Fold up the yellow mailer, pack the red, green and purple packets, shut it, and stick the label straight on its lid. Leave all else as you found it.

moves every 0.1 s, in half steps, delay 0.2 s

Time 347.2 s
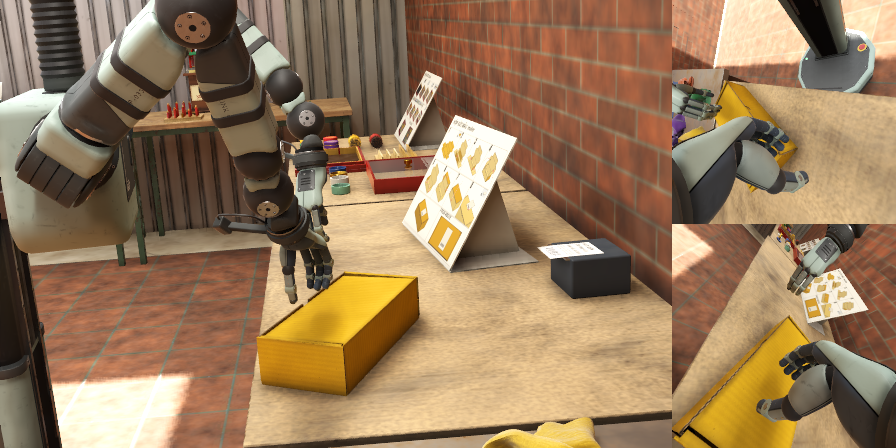C514 R480599552500600500543500590050t513508604i517572605m504569605r489570602e461493490 L484595623529590532531459586044t513486605i518428605m504432605r489432602e438487647

R505454458t500505500i500497500m500497500 L545486583531504480500t500498500i500505500m500504500r500503500
R503458459t500501500i500499500m500499500 L543488580529506482500t500499500i500501500m500501500
R501474475t500503500i500498500m500499500e469494477 L544488582531506483500t501494498i500503499m500503499
R499492493t499500500m500501500e492502491 L540490580532506485500t500499500i500502500m500501500r500501500
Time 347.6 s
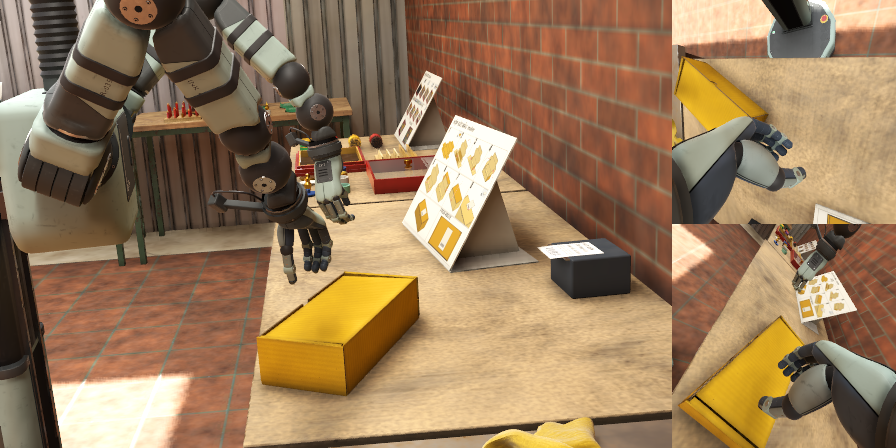C514 R481589544500600500543500590042t513512604i517567605m504566605r489566602e449486482 L496591642542575550526437573028t513481605i518440605m504441605r490440602e438485643

Rt500499500 L538492578532508485500
Rt500499500 L539492576532508485500e522518491
L536490573533506486500e523522493
L532488571533506486500e523524490
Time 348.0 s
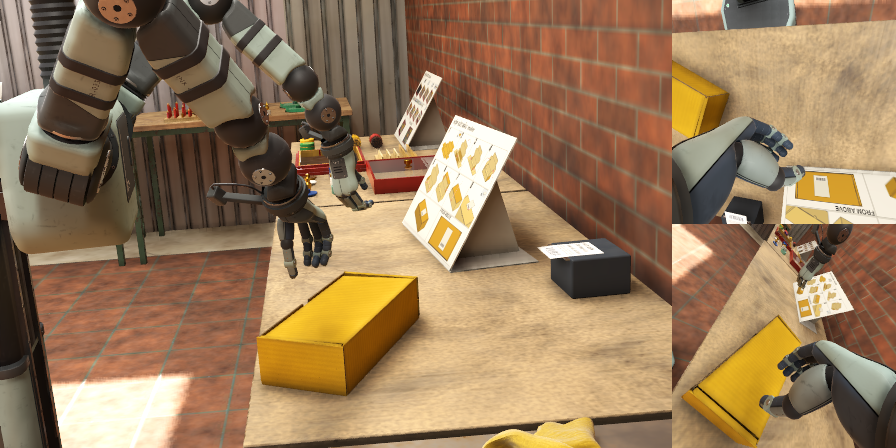C514 R481586540500600500543500590040t512513604i517566605m504566605r489566602e444486479 L507588663555553565520417552024t513479605i518442605m504442605r490442602e442487639

L531488567532508487500
L531486564533508489500
L530484560533508489500
L527482554532508490500
